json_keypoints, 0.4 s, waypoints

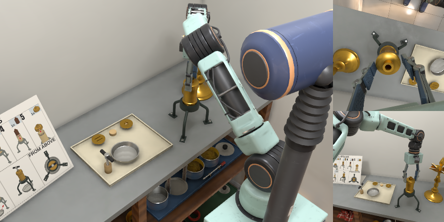R 563 -247 230, 0 1 -100, -51 86 1, 69. Base. Camera -318 709 1145, 56 -53 -64, -67 -74 2
{"arm": {"points": [563.1, -248.1, 350.2, 586.0, -285.3, 229.8, 540.5, -208.8, 230.5]}, "base": [0.0, 0.0, 0.000]}

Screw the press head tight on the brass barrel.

{"arm": {"points": [563.7, -248.9, 350.6, 607.4, -253.4, 230.4, 519.2, -241.5, 230.8]}, "base": [-0.2, 0.0, 0.000]}
